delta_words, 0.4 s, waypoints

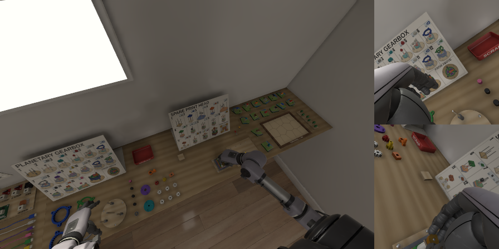R 221 806 227, 1 100 -2, -84 1 54, 10, tips 14 35 124, 22 61 125, 5 59 125, -12 41 58, -27 38 53. L -380 690 -34, 0 100 0, 47 0 -88, 96, tips 15 12 123, 26 -105 124, 5 -106 125, -16 -106 122, -40 -102 103. Base. Head -28 58. Camera 910, 0 85 53, 100 0 0

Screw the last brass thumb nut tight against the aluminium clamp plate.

R left 2 away 1 tipaway 1 cw 31 close 10t502512496i499494498m500495498r500500500l500501498 L left 1 tipaway 0 B500500500 E502500
